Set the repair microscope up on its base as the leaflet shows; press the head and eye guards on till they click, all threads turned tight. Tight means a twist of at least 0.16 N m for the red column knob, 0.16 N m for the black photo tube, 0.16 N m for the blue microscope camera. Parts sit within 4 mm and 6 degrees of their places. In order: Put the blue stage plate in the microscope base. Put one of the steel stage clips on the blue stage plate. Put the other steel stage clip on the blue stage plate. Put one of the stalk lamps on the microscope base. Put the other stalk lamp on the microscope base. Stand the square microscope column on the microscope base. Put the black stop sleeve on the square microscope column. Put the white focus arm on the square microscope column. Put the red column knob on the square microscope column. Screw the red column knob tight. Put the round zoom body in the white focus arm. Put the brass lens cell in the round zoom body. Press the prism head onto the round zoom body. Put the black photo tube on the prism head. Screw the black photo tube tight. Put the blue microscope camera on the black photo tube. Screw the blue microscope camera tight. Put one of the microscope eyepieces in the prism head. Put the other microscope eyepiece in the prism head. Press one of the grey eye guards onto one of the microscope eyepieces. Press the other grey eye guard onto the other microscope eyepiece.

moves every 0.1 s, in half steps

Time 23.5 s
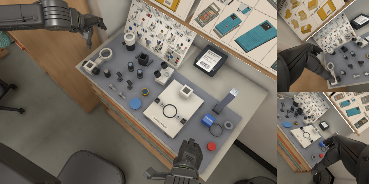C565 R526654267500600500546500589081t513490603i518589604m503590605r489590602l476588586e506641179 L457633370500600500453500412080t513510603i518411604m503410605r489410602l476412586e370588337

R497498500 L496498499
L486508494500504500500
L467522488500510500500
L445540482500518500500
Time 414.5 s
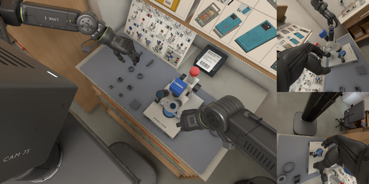C565 R543658292538590523408539499060t513503605i520576606m506575605r492534556l482533550e577583223 L485652355524597491410526534038t513486604i519435605m505435605r491466555l482467550e383595363

R607578476499554524500
R607582486499554524500
R605584495497554523500
R601588508499554522500
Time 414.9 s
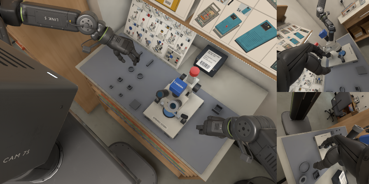C565 R561672289529595510407525529060t513503605i520576606m506575605r492534556l482533550e577592214 L485652355524597491410526534038t513486604i519435605m505435605r491466555l482467550e383595363

R597590520500556523500e503548531
R591592533500556523500
R587592546502554522500
R579592557502554522500
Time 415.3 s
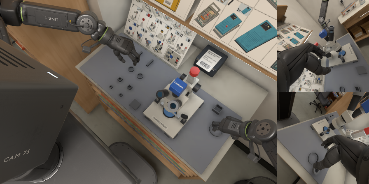C565 R577688293517599502419513557060t513503605i520576606m506575605r492534556l482533550e577601221 L485652355524597491410526534038t513486604i519435605m505435605r491466555l482467550e383595363

R573590561504552521500
R562580558503548520500
R552568550503542517500
R538552540503532512500
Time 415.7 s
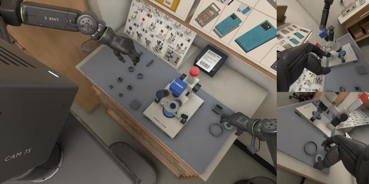C565 R589702302504600499437503578060t513503605i520576606m506575605r492534556l482533550e574616233 L485652355524597491410526534038t513486604i519435605m505435605r491466555l482467550e383595363

R528538530502524508500
R514522519
R505510511501506502500
hold
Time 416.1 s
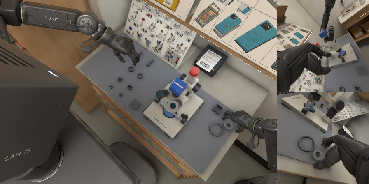C565 R593708306500600500446500584060t513503605i520576606m506575605r492534556l482533550e571622240 L485652355524597491410526534038t513486604i519435605m505435605r491466555l482467550e383595363

hold
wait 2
R497498499
hold
R496498500
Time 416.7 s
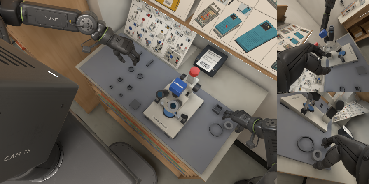C565 R593708307500600500446500584060t513503605i520576606m506575605r492534556l482533550e571622240 L485652355524597491410526534038t513486604i519435605m505435605r491466555l482467550e383595363

hold
hold
hold
hold
R499498498
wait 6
R498512497t500504500i500497500m500495500
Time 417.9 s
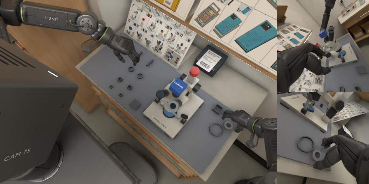C565 R593708307500600500446500584060t513503605i520576606m506575605r492534556l482533550e571622240 L485652355524597491410526534038t513486604i519435605m505435605r491466555l482467550e383595363

R498526497502502499500
R499532498t500504500m500495500
R499528498t500504500i500497500m500495500
R501518497t500504500i500497500m500495500
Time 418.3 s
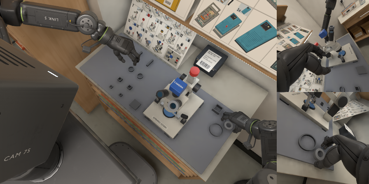C565 R593712307500600500447500585051t513507605i520573606m506570605r492534556l482533550e569626242 L485652355524597491410526534038t513486604i519435605m505435605r491466555l482467550e383595363

Rt500504500i500497500m500495500
Rt500504500i500496500m500495500
Rt500504500m500495500
Rt500504500i500496500m500495500
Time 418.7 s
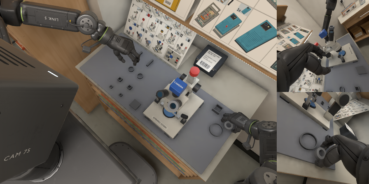C565 R593714307500600500447500585041t513512605i520568606m506564605r492534556l482533550e568627243 L485652355524597491410526534038t513486604i519435605m505435605r491466555l482467550e383595363

Rt500504500i500495500m500495500
Rt500504500i500495500m500495500
Rt499500500i500494500m499500500
Ri500494500m500501500
